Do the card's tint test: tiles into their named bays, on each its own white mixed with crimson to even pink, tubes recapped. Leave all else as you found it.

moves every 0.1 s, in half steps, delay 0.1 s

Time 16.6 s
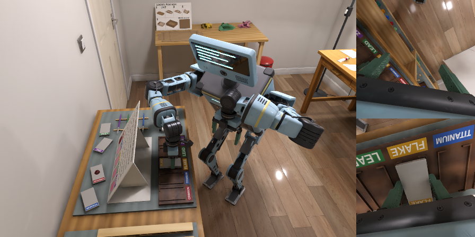C538 R489733450497600494506495400058e465673526 L552691452499600500575500434110e619653416

R500504500507500496500
R500500500502500499500
R500500500
hold
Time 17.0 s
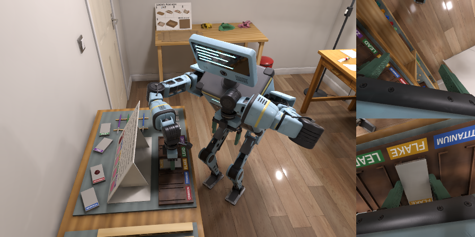C538 R489734450500600500507500400058e467674523 L552691452499600500575500434110e619653416

R500502500500500500510
hold
hold
hold
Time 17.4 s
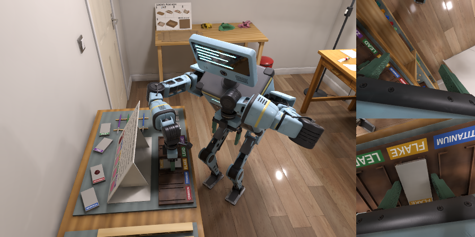C538 R489735450500600500507500400068e467675523 L552691452499600500575500434110e619653416

R498494501
R498466501
R498440501500504500504e504462505
R500452513500518500500
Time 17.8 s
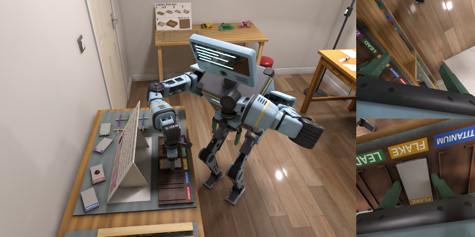C538 R489732450500600500507500400068e467673524 L552691452499600500575500434110e619653416

R500480526500534500500
R499496543500554500500
R498494554500570500500
R497492559502578499500
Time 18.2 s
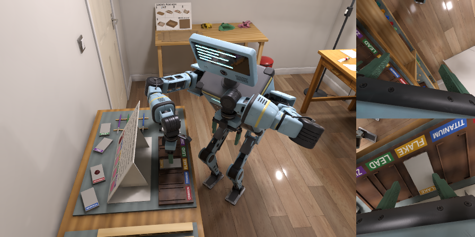C538 R489725457499600500475499403072e463667531 L552691452499600500575500434110e619652416

R497492559502580499500e475480549
R497492559500578500500e478478549
R497492559500580500500e479480551
R497492559502580499500e481482552
